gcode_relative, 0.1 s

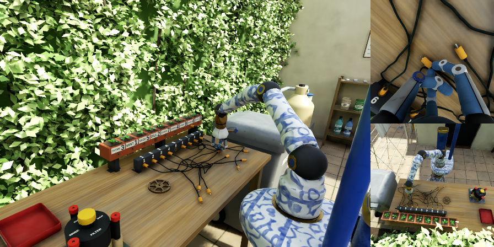R 555 -361 31, 5 -20 -98, -21 96 -20, 15, tips 0 29 102, 9 2 143, -8 2 143. Base. Camera -19 768 602, 56 -76 -32, -79 -61 4

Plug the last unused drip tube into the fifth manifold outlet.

G91 G1 X-1.3 Y4.4 Z0.9 A0.0 B0.0 C0.0 S0.0
